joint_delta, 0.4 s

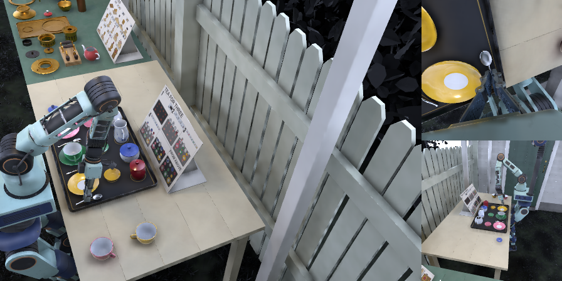R joints 11 51 32 139 -64 35 -99, 223 44 36, -29 -20 -94, 1 -98 21, 4. Torso joints 400. Base. Camera 133 -1064 1443, 36 61 -70, 90 -43 9

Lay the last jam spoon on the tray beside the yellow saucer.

R494507493496492496507511 B500500500
